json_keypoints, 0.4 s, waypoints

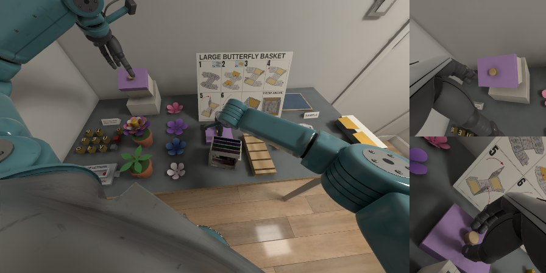R 517 181 46, 0 0 -100, 85 53 0, 31, tips 15 23 124, 21 69 126, 4 70 125. L 409 508 285, 12 -9 -99, -22 -97 6, 96, tips 15 12 123, 21 -106 124, 4 -106 125. Base. Camera 150 38 510, 52 31 -79, 51 -86 0
{"right": {"points": [516.8, 181.6, 166.2, 495.1, 167.8, 46.2, 538.6, 195.1, 46.2], "thumb": [15.1, 23.2, 124.2], "index": [21.3, 68.6, 125.7], "middle": [4.2, 70.5, 125.5]}, "left": {"points": [394.7, 519.1, 403.2, 395.8, 452.0, 288.0, 421.8, 564.8, 281.0], "thumb": [15.2, 12.0, 123.1], "index": [21.2, -105.7, 124.2], "middle": [4.1, -106.2, 125.3]}, "base": [0.0, 0.0, 0.000]}

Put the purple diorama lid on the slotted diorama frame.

{"right": {"points": [516.4, 182.1, 161.1, 500.8, 172.1, 41.1, 532.1, 191.9, 41.1], "thumb": [15.1, 29.3, 124.2], "index": [21.3, 58.6, 125.8], "middle": [4.2, 62.0, 125.5]}, "left": {"points": [394.6, 519.0, 403.3, 395.7, 452.0, 288.1, 421.8, 564.8, 281.1]}, "base": [0.0, -0.1, 0.000]}
